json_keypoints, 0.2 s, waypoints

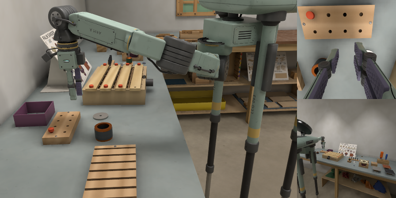R 768 20 129, -1 -1 -100, -28 -96 1, 29. Base. Camera 794 921 455, -28 -88 -38, -95 31 -1
{"arm": {"points": [769.6, 20.9, 249.4, 775.2, 43.4, 129.2, 761.4, -3.3, 129.6]}, "base": [0.0, 0.0, 0.000]}

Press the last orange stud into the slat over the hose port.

{"arm": {"points": [812.0, 51.6, 242.4, 819.0, 74.3, 122.3, 803.3, 28.2, 122.5]}, "base": [-0.1, 0.7, 0.000]}
